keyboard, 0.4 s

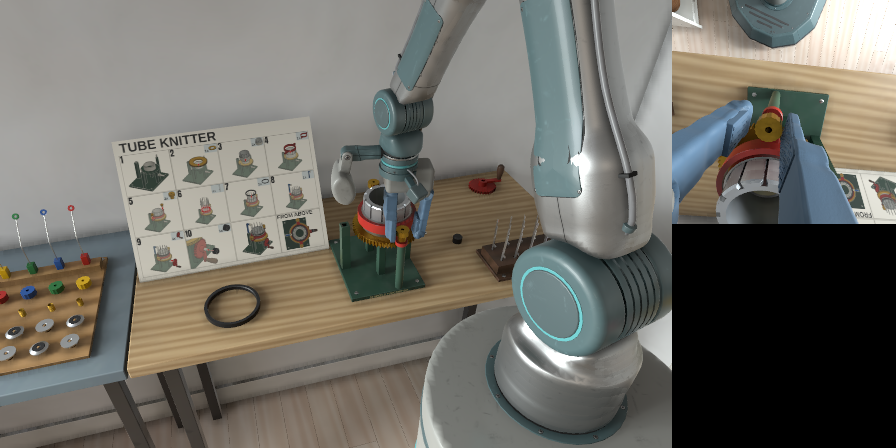R 97 575 741, -1 100 -1, -100 -1 -6, 33. Base. Camera 727, -2 60 80, 100 3 0

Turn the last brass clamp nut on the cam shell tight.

> d5 s9 q40
